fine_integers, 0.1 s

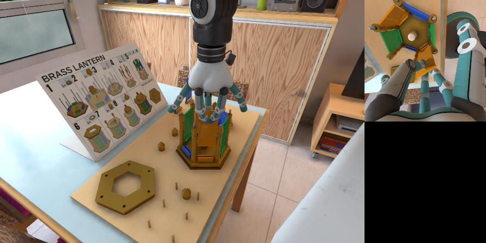R 440 -1 194, -1 -3 -100, -75 66 -1, 2, tips 0 -9 147, 94 -31 143, 6 6 149, -7 7 148, -98 -32 141. Camera 146 329 488, 63 -52 -58, -64 -77 -1
43989,-78,19419,12810,-28437,294,232,0,-908,14739,9405,-3086,14253,602,633,14882,-652,713,14770,-9822,-3202,14108

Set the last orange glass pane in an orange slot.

44039,-94,17163,12800,-28439,263,0,0,-213,14381,9371,-3083,14269,-11,-152,14374,-158,246,14406,-10218,-3327,13802
